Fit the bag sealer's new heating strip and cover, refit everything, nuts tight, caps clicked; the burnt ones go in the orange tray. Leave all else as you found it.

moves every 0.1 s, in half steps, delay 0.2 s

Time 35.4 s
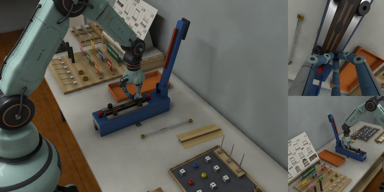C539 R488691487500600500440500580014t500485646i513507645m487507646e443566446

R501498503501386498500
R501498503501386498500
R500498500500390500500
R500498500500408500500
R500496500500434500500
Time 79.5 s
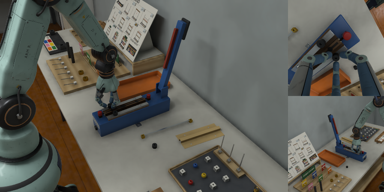C539 R462690473500600500442500582025t500480646i518510647m482511646e429554437

R500500500500614500500
R500500500500614500500
R500500500500612500500
R500500500500614500500
R500500500500614500500
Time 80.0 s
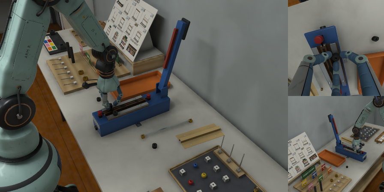C539 R462690473500600500543500590026t500479647i518510647m482511646e429554437

R500500500500614500500
R500500500500612500500
R500500500500614500500
R500500500500614500500
R500500500500612500500
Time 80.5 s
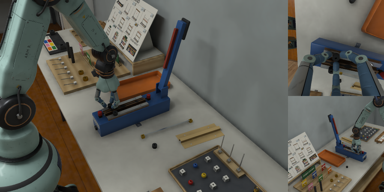C539 R462690473500600500600500506026t500479647i518510647m482511646e429554437

R500500500500612500500
R500502500500614500500
R500502500500610500500t500506500i495497500m503498501
R500502500500590500500
R500504500500566500500t500506500i495497500m504497501
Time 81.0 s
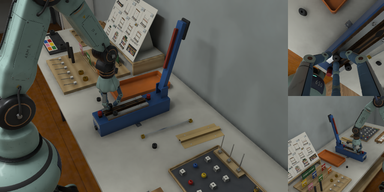C539 R462690473500600500555500416026t500479647i518510647m482511646e430555437

R500504500500536500500t500504500i496498500m505497500
R500502500500512500500t500505498i494497497m505497497
Rt500508495i490495494m509495494
Rt500511494i486493492m512493492
R500500500500496500500t500509495i489494493m510494494
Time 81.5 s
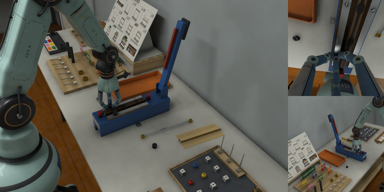C539 R462691473500600500516500401015t500485647i514507647m486508647e430555438

R498500499500476500500i489495494
R499500497500450500500
R499498497500420500500
R498498499500398500500t500510495i487493493m512494494
R500500500500388500500t500512494i486492492m513494493
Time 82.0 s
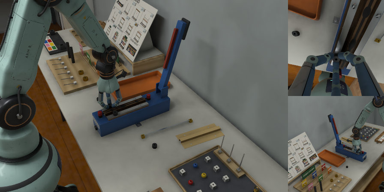C539 R462691473500600500541500409014t500485646i513507646m486507646e430555438

R501498498500386500500t500513494i485491491m515493492
R501498498500386500500
R501500498500386500500
R501498498500386500500
R501498498500384500500
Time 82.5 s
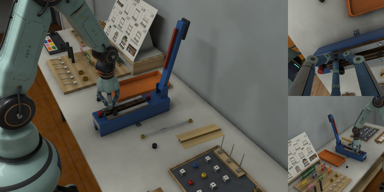C539 R462691473500600500599500489014t500486646i513507646m486507646e430555438

R503500499500386500500
R502498501500386500500
R502498501501386498500
R502500501501386498500
R502498501500386500500
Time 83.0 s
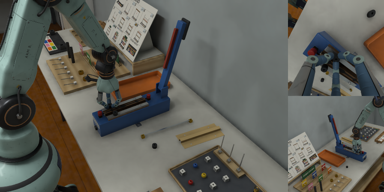C539 R462691472500600500558500582014t500486646i513507646m487508646e430555438

R502498501500386500500
R502500501500386500500
R502498501500386500500
R501498503500386500500
R501500503500386500500
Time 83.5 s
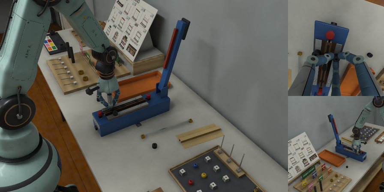C539 R462691472500600500457500590014t500486646i513507646m486508646e430555437

R499500502501386498500
R499498502501386498500
R499498502500388500500
R499500502500390500500t500509495i488494493m511494494
R499500502500408500500t500503498i496498498m504498498
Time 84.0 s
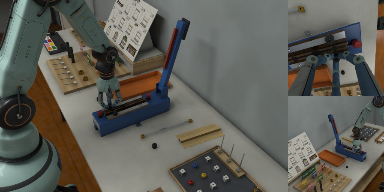C539 R463691472500600500400500507014t500486646i513507646m487508646e430555438

R497498501500438500500t500499500i501500500m499501500
R498496499500488500500t500497500i503501500m497502500
R500496500500536500500t500496500i503502500m496502500
R500498500500576500500m497502500
R500498500500602500500t500497500m499501500
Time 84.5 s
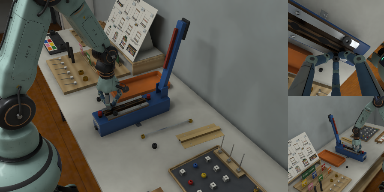C539 R462690472500600500409500458019t500483647i515507646m485509646e429555437

R500500500500612500500i501501500m499501500
R500500500500614500500i501501500
R500500500500616500500i501501500
R500500500500614500500
R500500500500614500500
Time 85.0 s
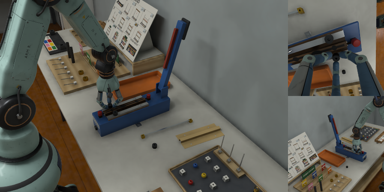C539 R462690472500600500409500541024t500480646i517509646m482510646e429554437

R500500500502614501500
R500500500502612501500
R500500500500614500500
R500500500499614502500
R500500500500614500500
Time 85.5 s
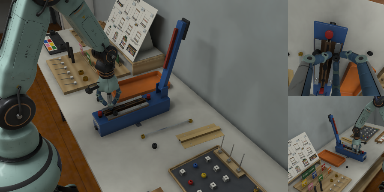C539 R462690472500600500502500600025t500479646i518510646m482510646e429554437

R500500500500614500500
R500500500500614500500
R500500500500614500500
R500500500500614500500
R500500500502614501500
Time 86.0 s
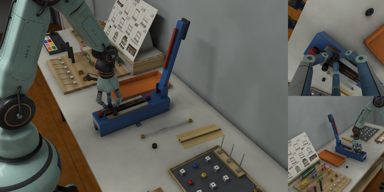C539 R462690472500600500588500547025t500479646i518510646m482510646e429554437

R500500500502614501500
R500500500500612500500i500501500
R500500500500614500500
R500500500500612500500
R500500500500612500500t500505500i496498500m503498500
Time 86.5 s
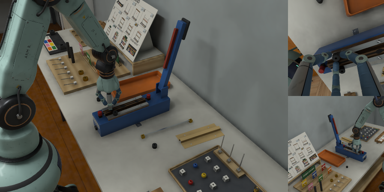C539 R462690472500600500584500446025t500479646i518510646m482510646e429554437

R500502500500590500500
R500504500500564500500i496497500m503498500
R500504500500534500500t500504500i496497500m504498500
R500502500500512500500t500499500
Rt500501500i499500500m499500500
